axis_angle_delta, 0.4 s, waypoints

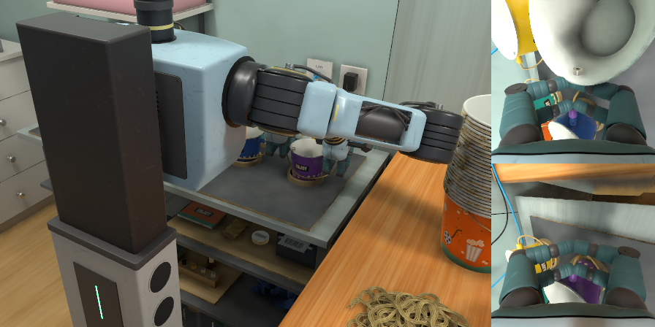R 514 -207 74, 53 -1 -85, -85 -7 -53, 0, tips 19 -4 109, 19 6 110, -19 6 109, -19 -5 109. L 510 -41 84, 56 3 -83, -83 -5 -56, 0, tips 19 3 109, 19 -8 112, -19 -7 110, -19 7 110. Base. Camera -574 -552 707, 75 44 -50, 51 -86 1

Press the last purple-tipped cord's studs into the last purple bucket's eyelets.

right position: 0.0 0.0 0.0; rotation: -0.96 -0.18 -0.22 0.3; gripper: 1.8; thumb: 0.0 -1.2 0.0; index: 0.0 1.1 -0.1; middle: 0.0 1.2 0.1; ring: 0.0 -1.3 0.0
left position: 0.1 1.3 1.6; rotation: -0.78 0.08 0.62 9.6; thumb: 0.0 -0.4 -0.2; index: 0.0 0.8 -0.5; middle: 0.0 0.5 -0.3; ring: 0.0 -0.5 -0.3
base: 0.0 0.0 0.0
